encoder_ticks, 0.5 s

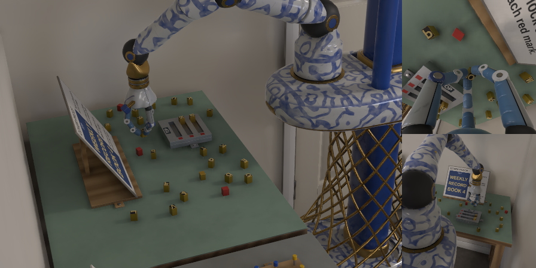R joints -15 60 -38 87 44 49 32, 580 -92 41, 0 0 -100, 32 -95 0, 11, tips 0 -11 144, 14 5 146, -14 5 146. Torso joints 579. Base. Camera 915 1582 990, -25 -83 -50, -95 32 -5
1881,2728,1616,3035,2552,2608,2410,11,0,-11,144,14,5,146,-14,5,146,579,0,0,2048

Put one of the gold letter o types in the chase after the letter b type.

1834,2597,1579,3245,2583,2523,2383,0,0,-12,144,9,5,144,-9,5,144,579,0,0,2048
